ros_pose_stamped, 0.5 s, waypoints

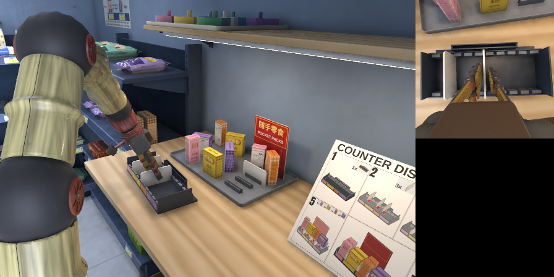R 494 432 51, 40 -8 -91, -20 -98 -1, 17. Base. Camera 10 -331 565, 63 67 -39, 73 -68 2
pose: {position: {x: 0.4943, y: 0.4322, z: 0.0513}, orientation: {x: 0.973, y: -0.100, z: 0.208, w: 0.018}}
gripper: {position: 0.0169}
base: {forward: 0.0000, left: 0.0000, turn_left: 0.000}

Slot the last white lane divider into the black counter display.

pose: {position: {x: 0.4811, y: 0.4358, z: 0.0835}, orientation: {x: 0.973, y: -0.100, z: 0.208, w: 0.018}}
gripper: {position: 0.0170}
base: {forward: 0.0000, left: -0.0002, turn_left: 0.000}
